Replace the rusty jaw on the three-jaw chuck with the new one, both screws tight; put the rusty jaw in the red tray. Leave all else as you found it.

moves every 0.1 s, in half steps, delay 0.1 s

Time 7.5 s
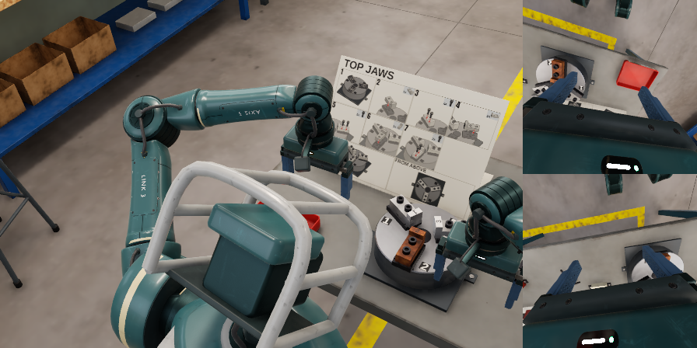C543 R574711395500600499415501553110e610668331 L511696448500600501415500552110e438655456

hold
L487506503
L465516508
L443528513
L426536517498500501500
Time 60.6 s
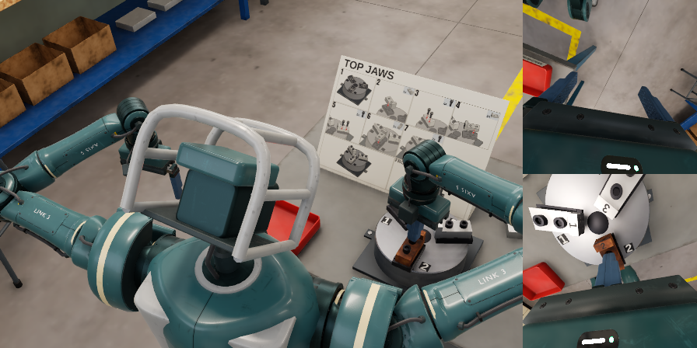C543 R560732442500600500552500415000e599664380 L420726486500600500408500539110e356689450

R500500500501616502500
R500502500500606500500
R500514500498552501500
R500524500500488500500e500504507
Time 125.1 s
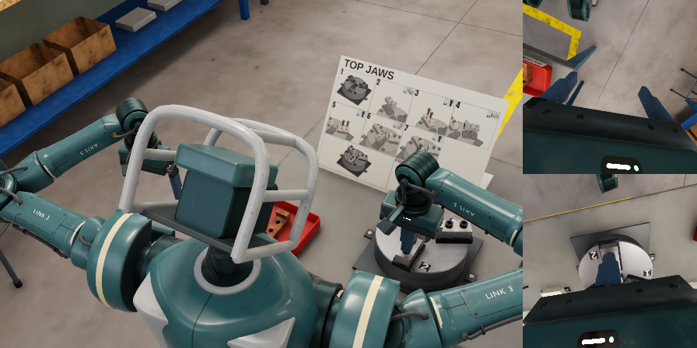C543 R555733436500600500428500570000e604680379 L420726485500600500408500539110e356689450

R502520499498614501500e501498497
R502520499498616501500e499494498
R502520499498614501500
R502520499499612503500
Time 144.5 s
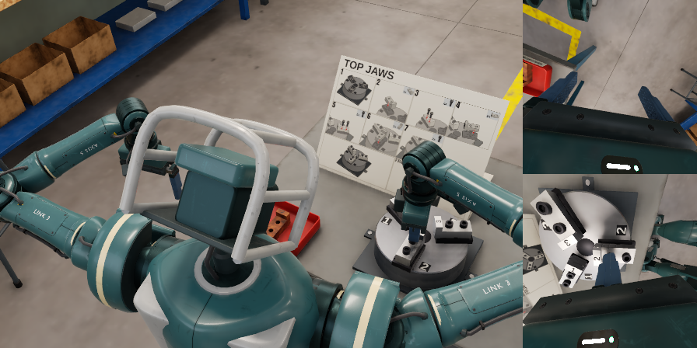C543 R560733443501600501467501406000e603678382 L420726485500600500408500539110e356689450

R497490499498454501500
R497494499500410500500
R500502500500390500500e502504499
R502502499500388500500
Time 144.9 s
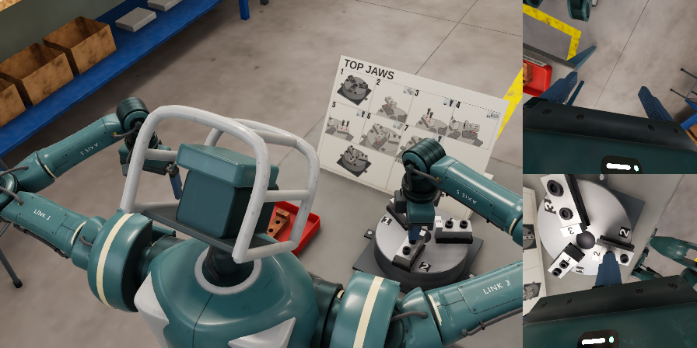C543 R560732443501600500512500401000e603678382 L420726486500600500408500539110e356689450

R500500500500386500500
R500500500500386500500
R500502500502386499500e500504500
R500502500502386499500
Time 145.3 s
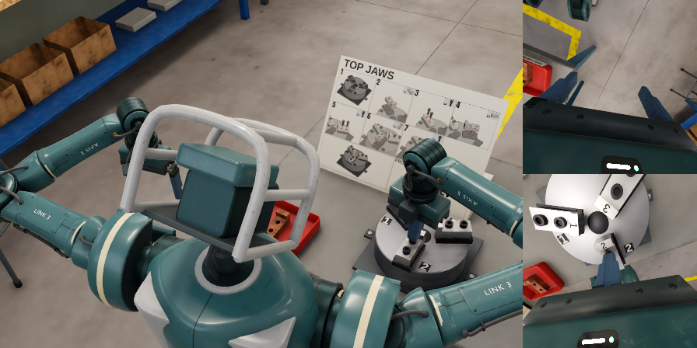C543 R560732443500600500584500446000e604680382 L420726486500600500408500539110e356689450

R500500500500386500500
R500502500500386500500
R500502500500386500500e500502500
R500500500500384500500
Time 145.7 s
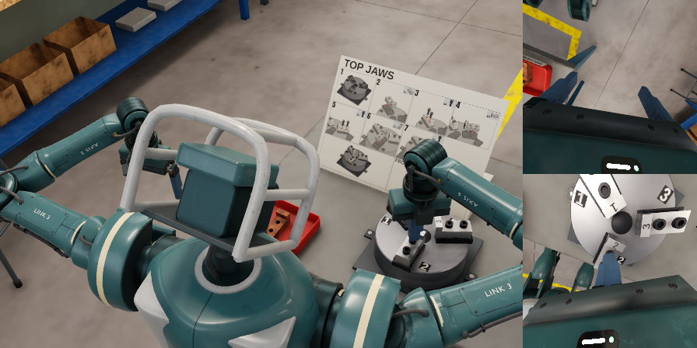C543 R560732443500600500596500529000e604681382 L420726486500600500408500539110e356689450

R500500500502384499500
R500502500502386499500
R500502500500386500500e499502503
R500500500500386500500
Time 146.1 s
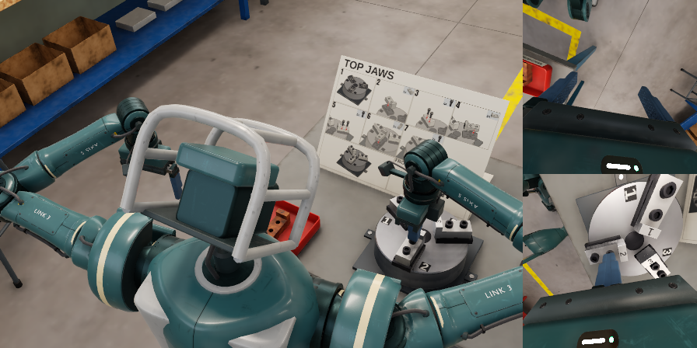C543 R560732443500600500539500592000e604683382 L420726486500600500408500539110e356689450

R500500500500384500500
R500502500499384498500
R500502500500386500500e499502503
R500500500500386500500
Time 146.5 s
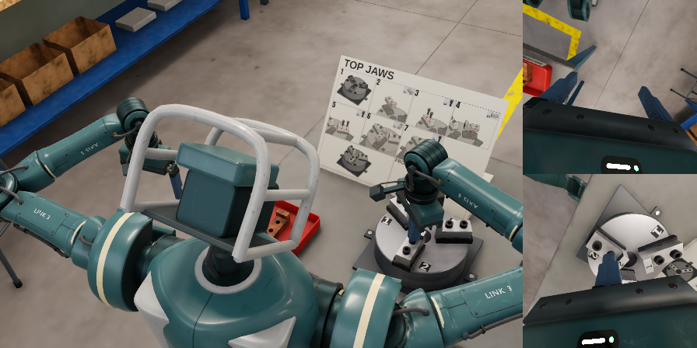C543 R560732443500600499454500589000e604684382 L420726486500600500408500539110e356689450

R500500500502386499500
R500502500502386499500
R500502500500388500500e499504503
R500502500500396500500
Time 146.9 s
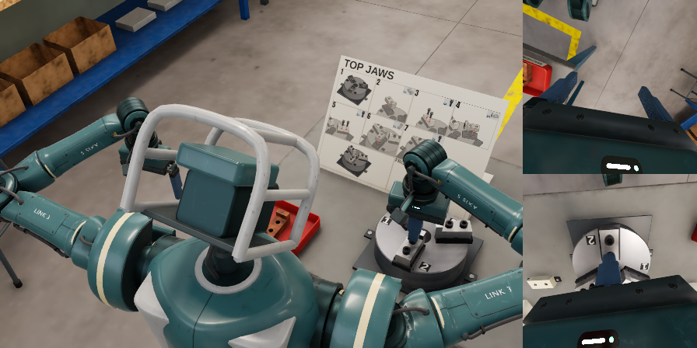C543 R560732443500600500402500522000e604685383 L420726486500600500408500539110e356689450

R500512500500450500500
R500522500499510498500
R500520500499564498500
R500522500498598501500e501498497
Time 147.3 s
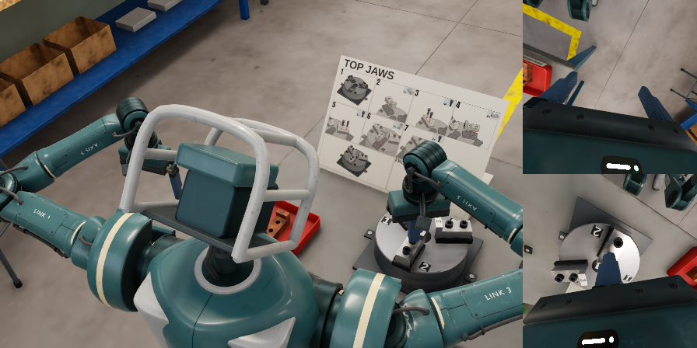C543 R560733443501600500400501501000e604686383 L420726485500600500408500539110e356689450

R502522499499610503500
R502522499499614503500
R502522499498614501500
R502522499497614502500
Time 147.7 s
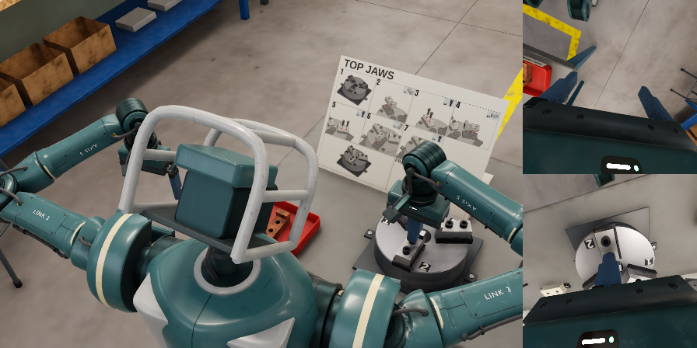C543 R559733443500600501432499574000e604685382 L420726485500600500408500539110e356689450

R502522499497614502500e501496497
R503522498498614501500
R503522498498612501500
R503520498498612501500
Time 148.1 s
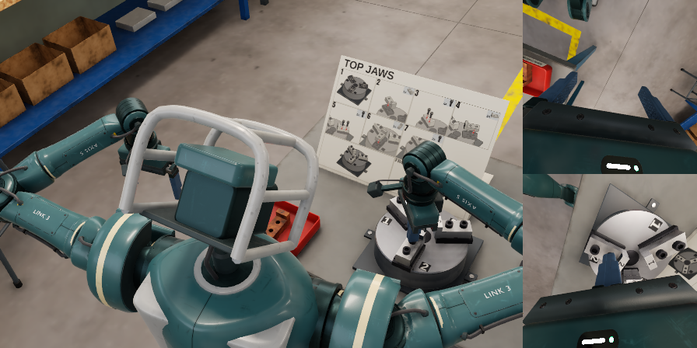C543 R559733443500600501511499599000e604684382 L420726486500600500408500539110e356689450

R503520498497614502500
R503522498497614502500e501496497
R502522496498614501500
R502522496498614501500
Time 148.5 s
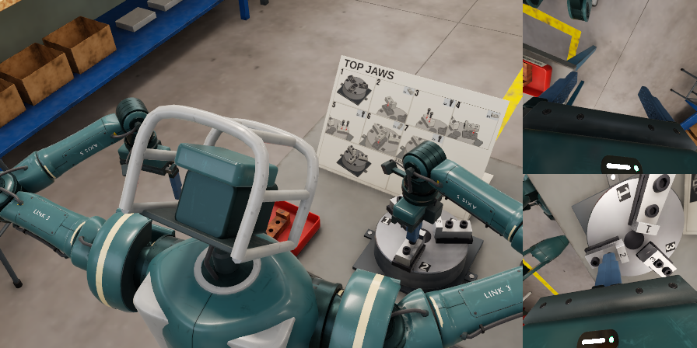C543 R559733443500600501582499558000e604682382 L420726486500600500408500539110e356689450

R502522496497614502500
R502522496497614502500
R501520495498614501500e501498497
R501520495498614501500e499496498
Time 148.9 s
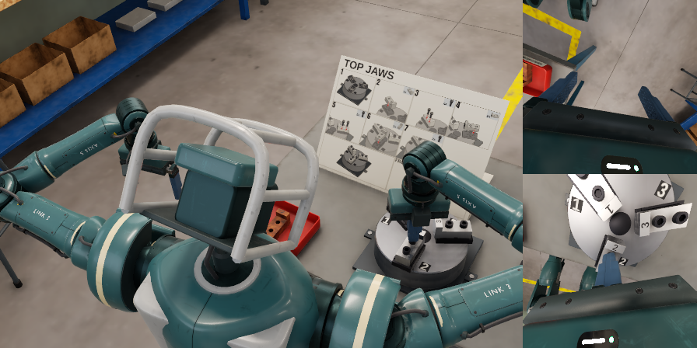C543 R560733443500600501597500477000e604682382 L420726486500600500408500539110e356689450

R501522495497614502500
R501522495497614502500
R500522496497612502500
R500522496497612502500e500496500
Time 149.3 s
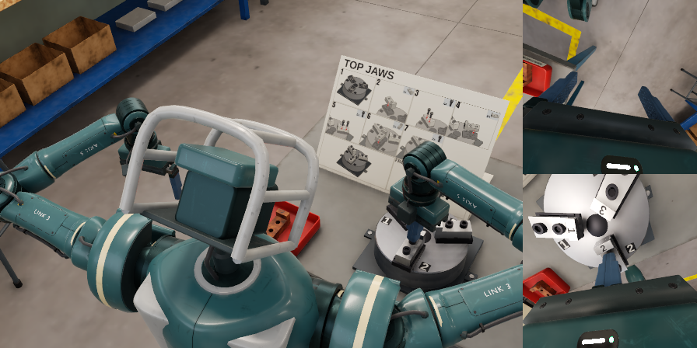C543 R560733443500600502546501411000e604681382 L420726486500600500408500539110e356690450

R500520496497614502500
R500520496498606501500
R498520497498564501500
R499520498496524500500
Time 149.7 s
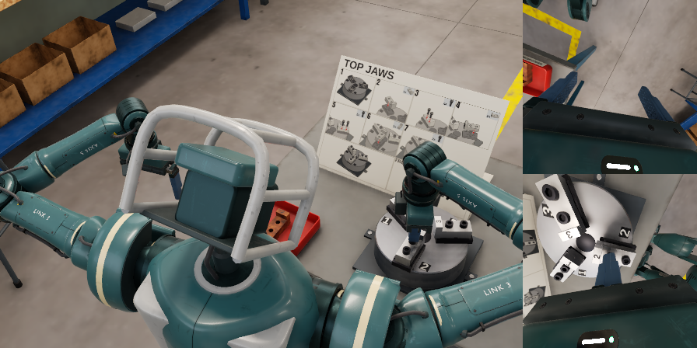C543 R560733443501600502471502404000e604680381 L420726486500600500408500539110e356689450

hold
hold
R499506498
R499492498498494501500
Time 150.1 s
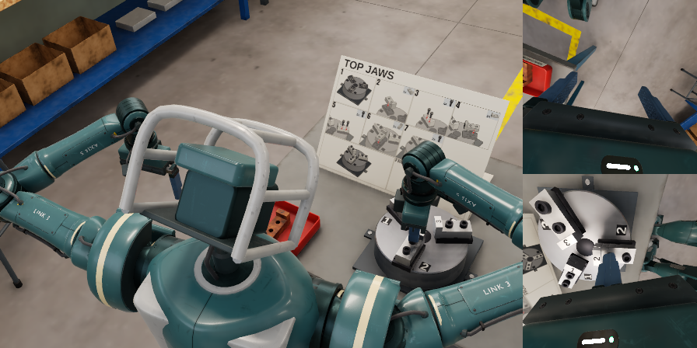C543 R560733443501600500467501406000e603680382 L420726485500600500408500539110e356689450

R499490498500452500500
R499494498500408500500
R500500500500390500500e502502496
R501502502500386500500
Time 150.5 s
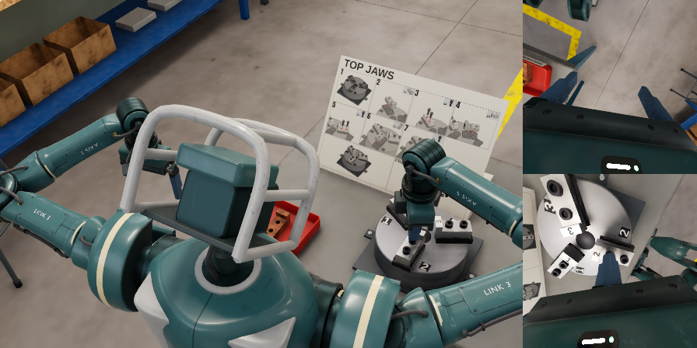C543 R560732442501600500514500401000e603680382 L420726486500600500408500539110e356689450

R500500500500388500500
R500502500500386500500
R500502500502386499500e501502497
R500502500502384499500
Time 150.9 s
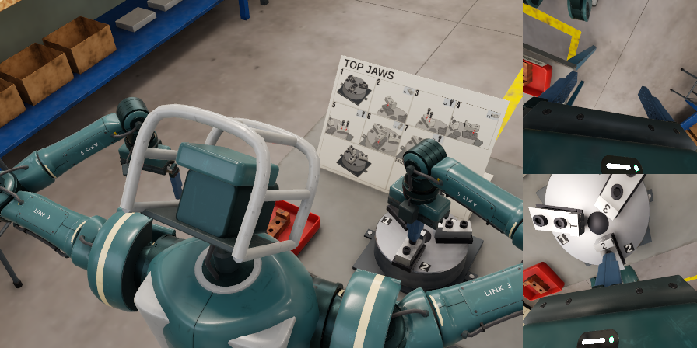C543 R560732443500600500584500446000e604681382 L420726486500600500408500539110e356689450

R500500500500384500500
R500502500500388500500
R500502500500388500500
R499500498500386500500e500500500
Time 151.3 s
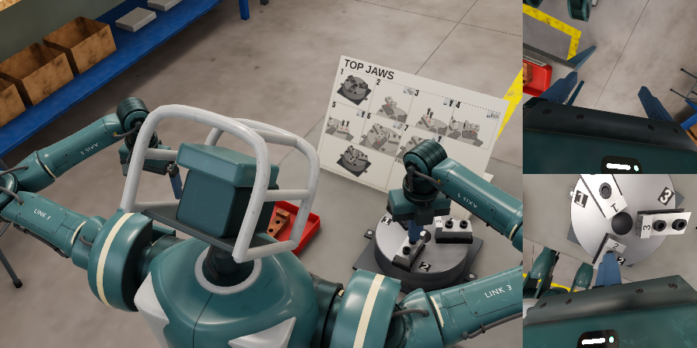C543 R560732443500600501595500530000e604683382 L420726486500600500408500539110e356689450

R500500500500384500500
R500502500500386500500
R500502500500386500500
R500500500502386499500
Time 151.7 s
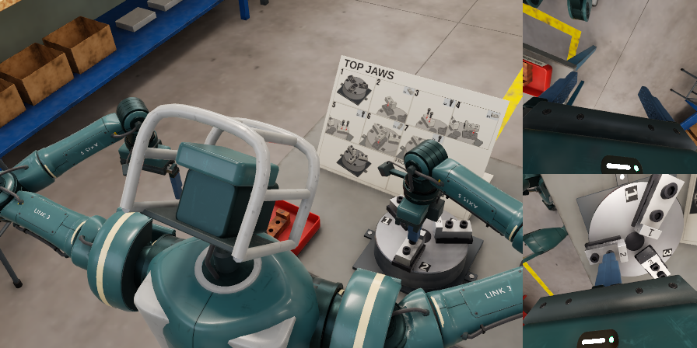C543 R560732443499600500538500592000e604684382 L420726486500600500408500539110e356689450

R500500500502386499500e500502500
R500502500500386500500
R500502500500384500500
R500502500500386500500e499502503
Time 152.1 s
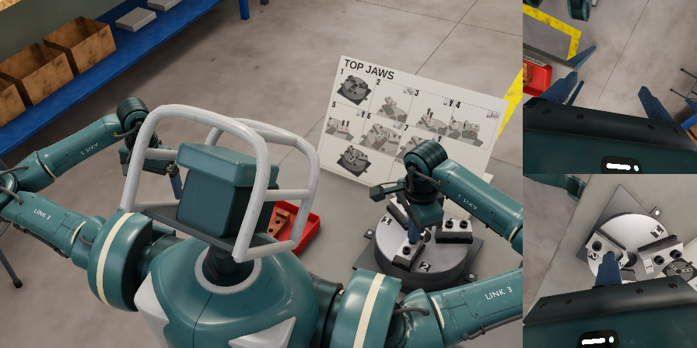C543 R560733443499600500453500588000e604686383 L420726486500600500408500539110e356689450

R500500500499388498500
R500500500502386499500
R500502500500384500500
R500502500500398500500e502504499
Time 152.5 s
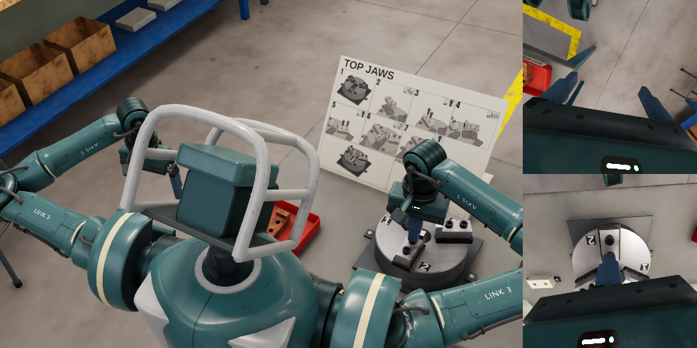C543 R560733443500600500402500521000e604687383 L420726486500600500408500539110e356689450

R500512500500450500500
R500522500500512500500
R500522500500564500500
R500522500498598501500
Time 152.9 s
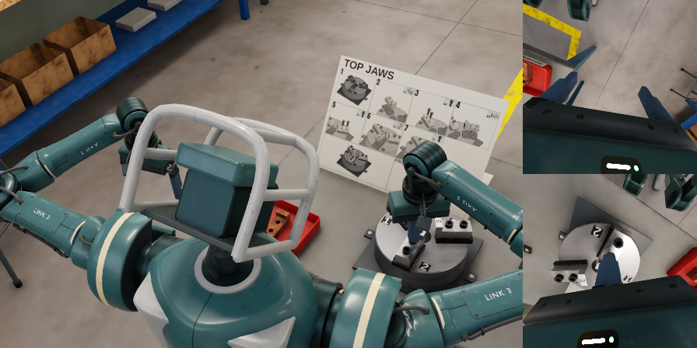C543 R560733443500600500400500500000e604687383 L420726485500600500408500539110e356689450

R502522499498612501500e498500501
R502522499498612501500e499494498
R502522499498614501500
R502522499498616501500
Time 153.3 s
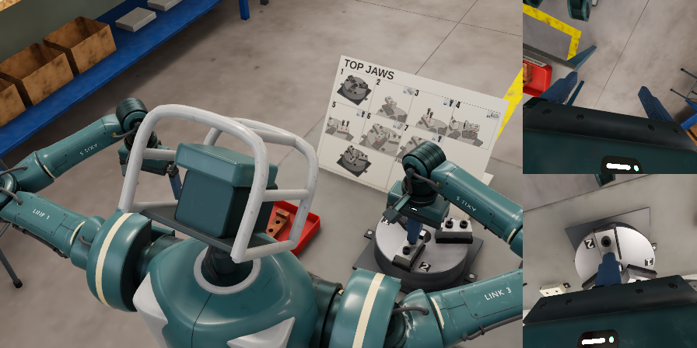C543 R559733443500600501431500573000e604686383 L420726485500600500408500539110e356689450

R502522499498614501500
R503522498498612501500
R503522498498612501500e501502497
R503522498497612502500e501498497
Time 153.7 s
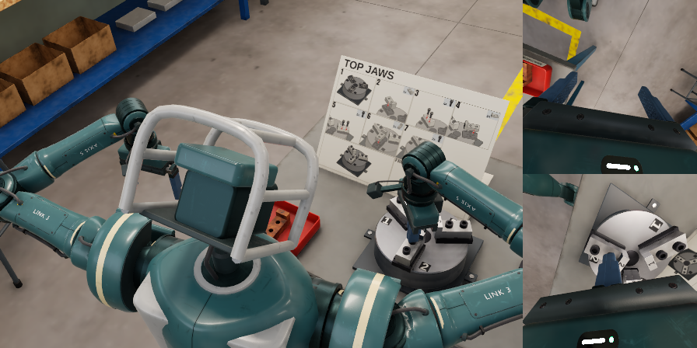C543 R559733443500600501510499599000e604685383 L420726486500600500408500539110e356689450

R503522498497614502500e501498497
R503522498498614501500
R502522496498612501500
R502522496498614501500
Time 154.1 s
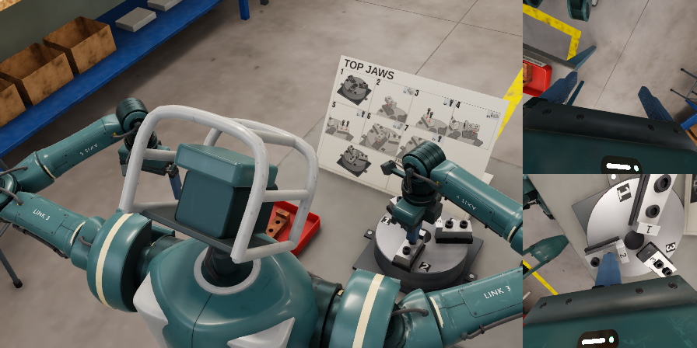C543 R559733443500600501582499558000e604684382 L420726486500600500408500539110e356689450

R502522496497614502500
R502522496497614502500e501496497
R501522495498612501500
R501522495498612501500
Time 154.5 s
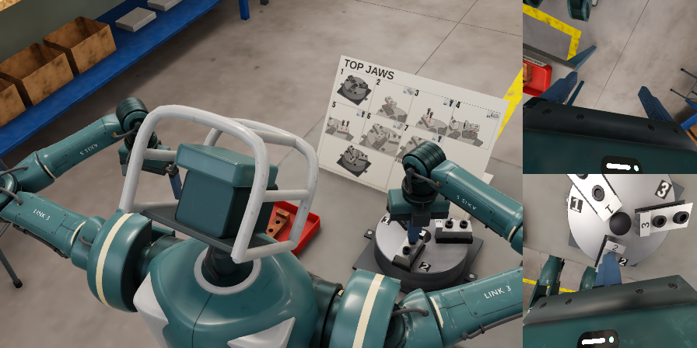C543 R560733443500600501597500477000e604683382 L420726486500600500408500539110e356689450

R501522495497614502500
R501522495497614502500
R500522496497612502500e500498500
R500522496498612501500e498494501
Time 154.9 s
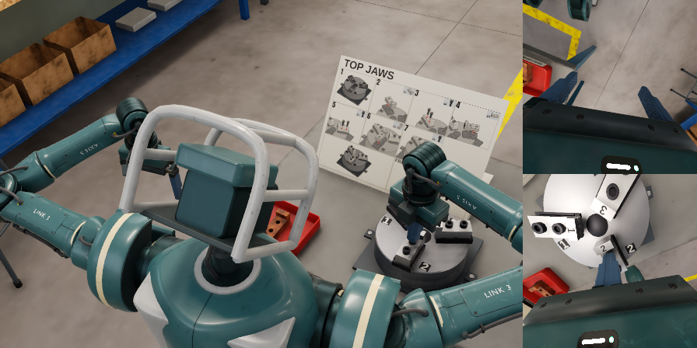C543 R560733443500600501548501412000e604682382 L420726486500600500408500539110e356689450

R500522496498614501500
R500522496497606502500
R500522496497566502500
hold
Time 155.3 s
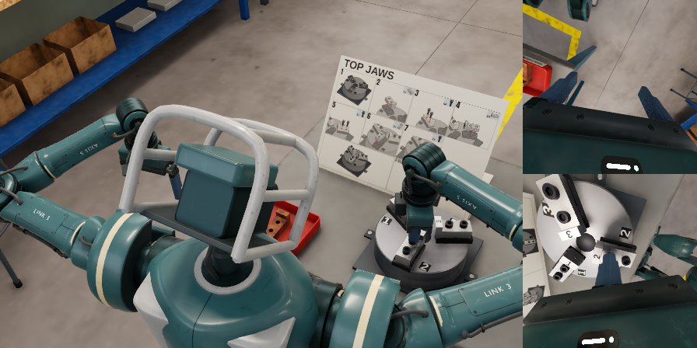C543 R560734443501600501472501404000e604681382 L420726485500600500408500539110e356689450

hold
hold
R499506498
R498492497496494500500
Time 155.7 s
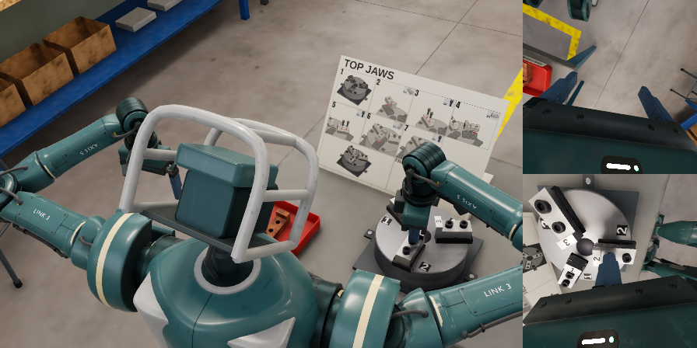C543 R560733443501600501468501405000e604681382 L420726486500600500408500539110e356689450

R498490497498454501500
R500494500500410500500
R500500500502392499500e498498501
R500500500502384499500
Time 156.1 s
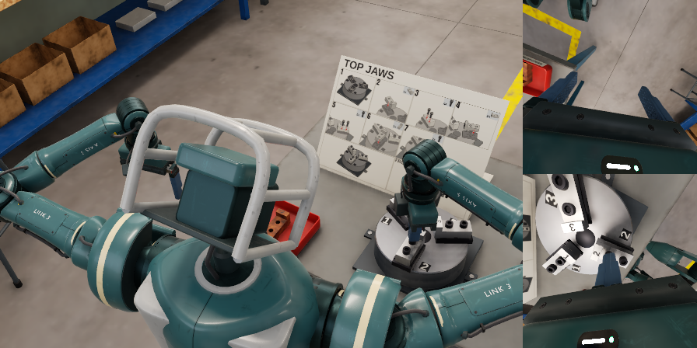C543 R560732443501600500524500403000e604681382 L420726486500600500408500539110e356689450

R500500500500386500500
R500502500500386500500
R500502500500386500500
R500502500500386500500e500502500
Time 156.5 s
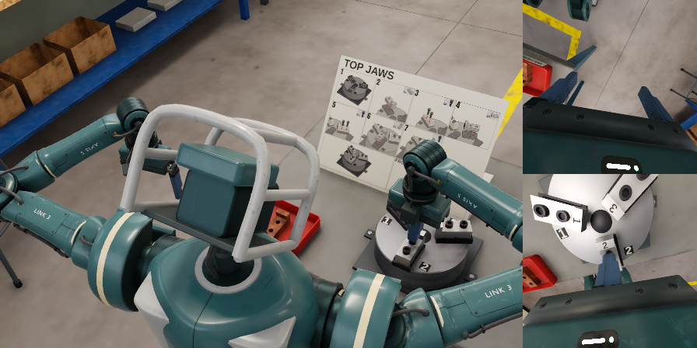C543 R560732442500600500590500456000e604683382 L420726486500600500408500539110e356689450

R500502500500386500500
R500500500502386499500
R500502500502388499500
R500502500500386500500
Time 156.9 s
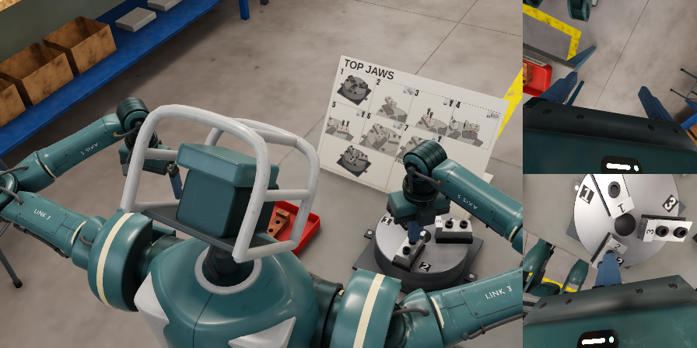C543 R560732443500600501591500541000e604685382 L420726486500600500408500539110e356689450

R500502500500386500500e500500500
R500500500500386500500
R500500500502386499500
R500502500500386500500
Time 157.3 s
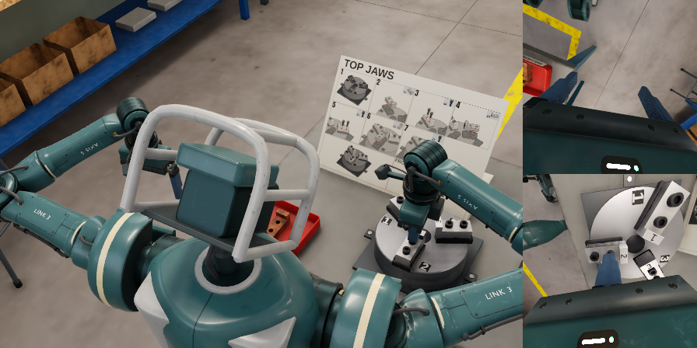C543 R560733443499600500528500596000e604686382 L420726486500600500408500539110e356689450

R500502500500386500500
R500502500500388500500e499502503
R500500500500386500500
R500500500500386500500
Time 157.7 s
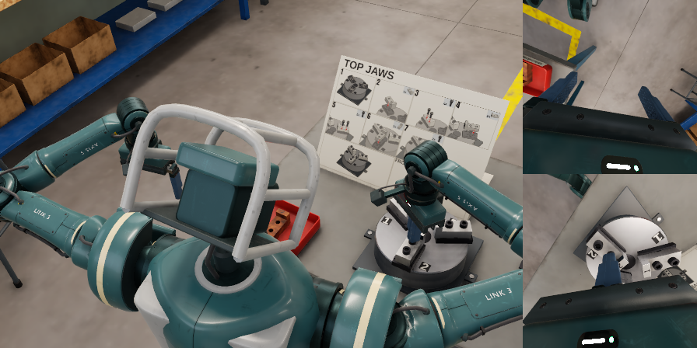C543 R560733443499600500444500583000e604687383 L420726486500600500408500539110e356689450

R500502500502386499500
R500502500502386499500e500502500
R500500500499386498500
R500502500500396500500
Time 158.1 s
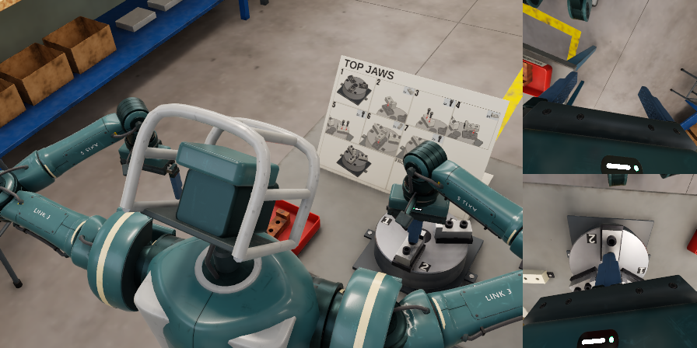C543 R560733443500600500401500511000e604688383 L420726486500600500408500539110e356689450

R500512500500450500500
R500522500500512500500
R500520500500564500500e501502497
R500520500498598501500e501498497
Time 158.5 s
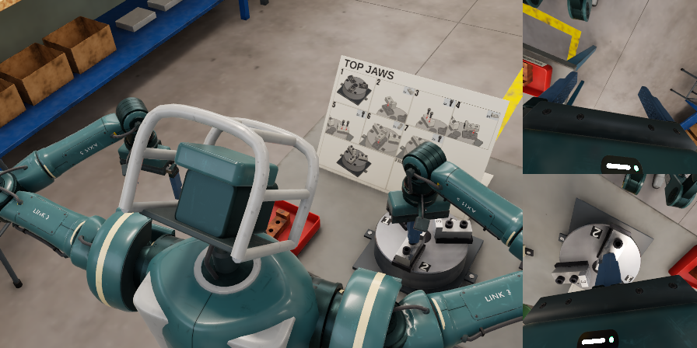C543 R560733443500600501400500509000e604688383 L420726485500600500408500539110e356689450

R502520499498610501500e501502497
R502520499498612501500e501504497
R502520499498614501500e501500497
R503520501498616501500
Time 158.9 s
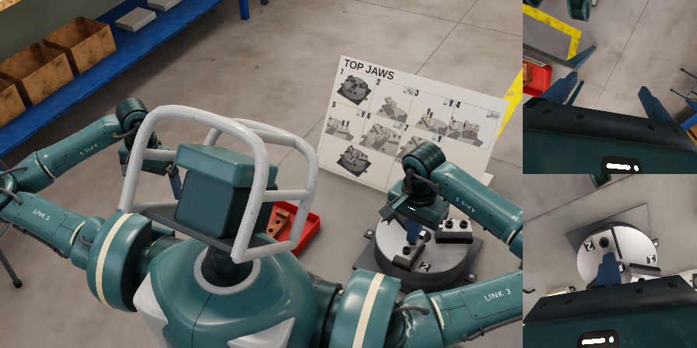C543 R559734443500600501440500580000e604687383 L420726485500600500408500539110e356689450

R503520498498614501500
R503520498498612501500
R503520498497614502500
R505520497497614502500e499496498
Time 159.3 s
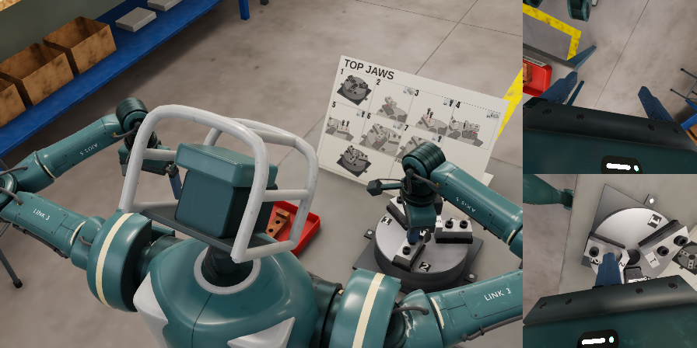C543 R559734443500600501520499598000e604687383 L420726486500600500408500539110e356689450

R505520497498612501500
R504520495498614501500
R504520495497616502500
R504520495497614502500
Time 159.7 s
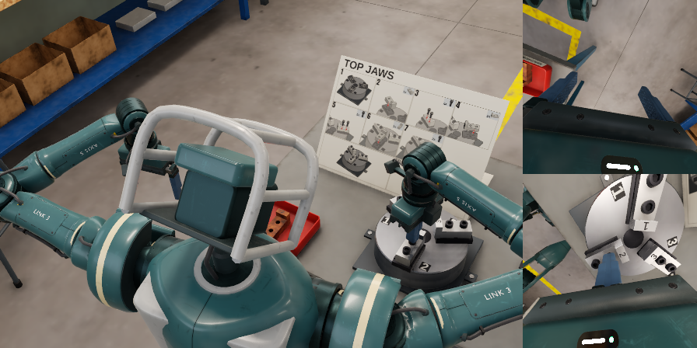C543 R559734443500600502587500549000e604686382 L420726486500600500408500539110e356689450

R503520493496614500500e501496497
R501520495496614500500
R501520495497612502500
R501520495498614501500
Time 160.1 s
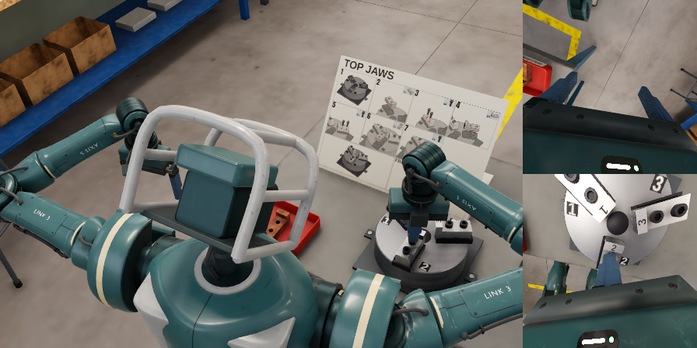C543 R560734443500600501595500468000e604685382 L420726486500600500408500539110e356689450

R501520495498616501500
R499520494497614502500
R499520494497612502500e500498500
R500520496497612502500e498492501
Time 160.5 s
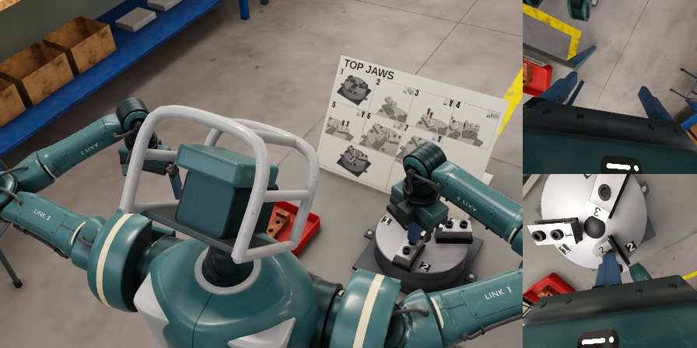C543 R560734443501600502537501407000e604684382 L420726486500600500408500539110e356689450

R498520497497612502500
R498520497497604502500
R496520498498566501500
R496520500498526501500
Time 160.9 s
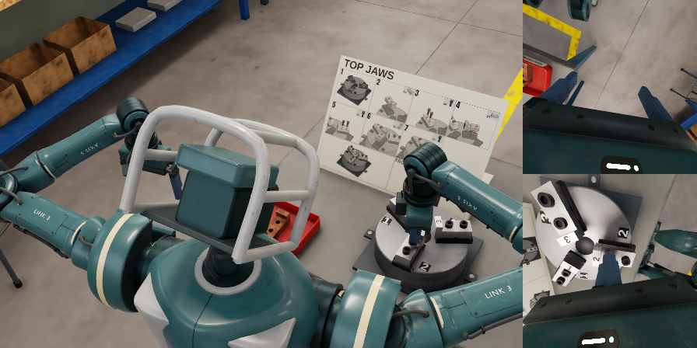C543 R560734442501600501470501405000e604683382 L420726485500600500408500539110e356689450

hold
hold
R496504500
R496492500498494501523
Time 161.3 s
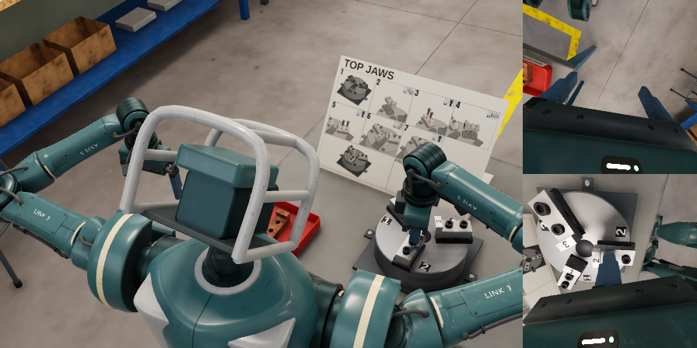C543 R560734442501600500468500405000e604683382 L420726486500600500408500539110e356689450

R496490500500454500500
R499494498503412501500
R501500497500394500500
R499502498500392500500e500502500
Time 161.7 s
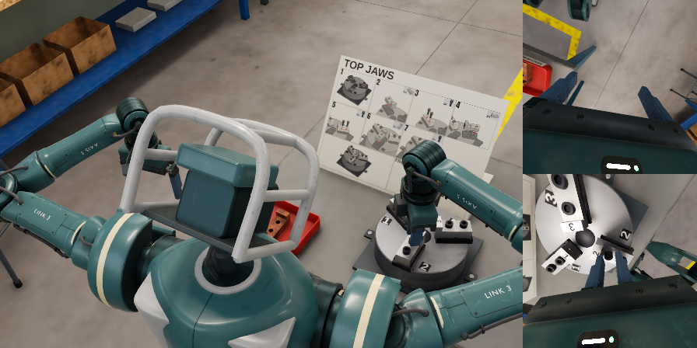C543 R560732442501600500523500403023e604684382 L420726486500600500408500539110e356689450

R499502498500390500500
R501500497502390499500
R499502498500392500500
R499504498500398500500e501500497
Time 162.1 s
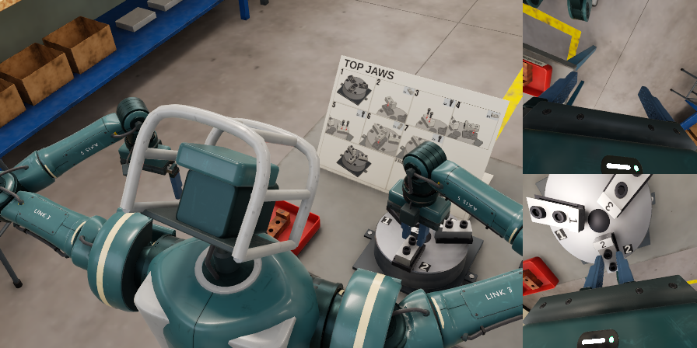C543 R560733442500600500587500451023e604685382 L420726486500600500408500539110e356689450

R500508500500436500500
R500512500500480500500
R500514500
R500512500500500500477
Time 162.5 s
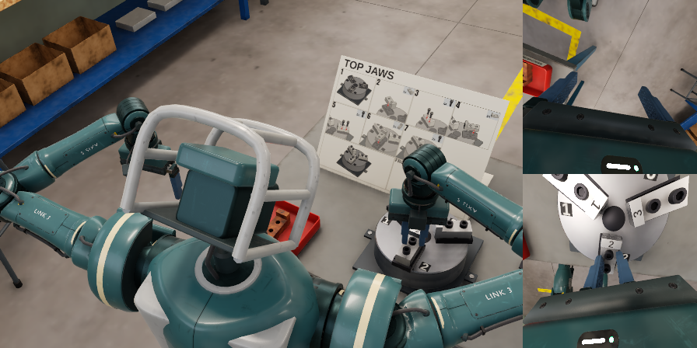C543 R560735442500600500598500478023e604685382 L420726486500600500408500539110e356689450

R500508500
hold
R502502499
R502502499500508500500
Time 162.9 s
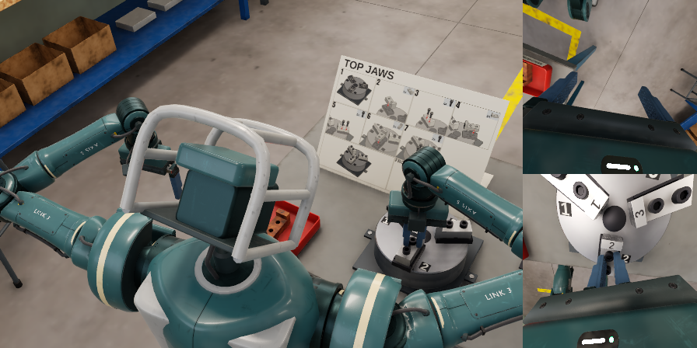C543 R559736442500600500598500478015e604686382 L420726486500600500408500539110e356689450

R500502500500544500500
R500502500500586500500
R499502503500602500500
R501502502500598500500
